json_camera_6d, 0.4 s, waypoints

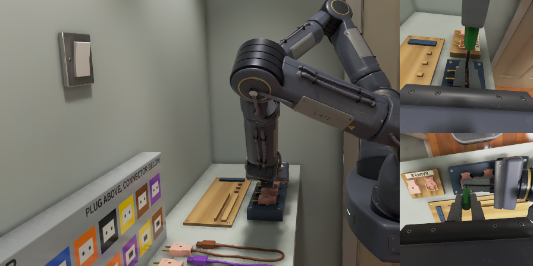R 202 31 1200, 4 98 18, -29 19 -94, 15. L 206 124 1213, 25 22 94, 97 0 -25, 4. Base. Camera 417, -5 -98 -18
{"right": {"position": [0.202, 0.031, 1.200], "rotation": [0.956, 0.014, -0.293, -0.290, 0.187, -0.938], "gripper": 0.015}, "left": {"position": [0.206, 0.124, 1.213], "rotation": [0.053, -0.975, 0.214, 0.968, -0.003, -0.253], "gripper": 0.004}, "base": [0.000, 0.000, 0.000]}

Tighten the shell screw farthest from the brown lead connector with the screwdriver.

{"right": {"position": [0.202, 0.032, 1.198], "rotation": [0.956, 0.014, -0.293, -0.290, 0.189, -0.938], "gripper": 0.000}, "left": {"position": [0.205, 0.125, 1.211], "rotation": [0.054, -0.976, 0.212, 0.968, -0.002, -0.252], "gripper": 0.006}, "base": [0.000, 0.000, 0.000]}
